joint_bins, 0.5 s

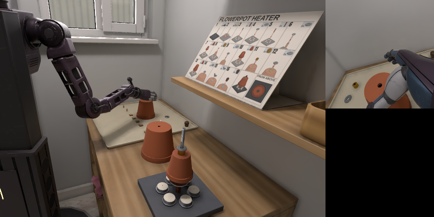R joints -4 15 38 94 5 -34 81, 440 -516 932, 87 0 -50, 0 -100 1, 81, tips 13 -26 94, 18 105 94, 3 106 95, -10 106 91, -25 102 74. Torso joints 776. Base. Camera -762 -467 1319, 92 -13 -37, -12 -99 5

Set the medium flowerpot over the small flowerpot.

133 127 126 94 128 159 124 255 128 128 128 128 128 128 128 128 128 128 128 128 128 128 128 128 128 128 128
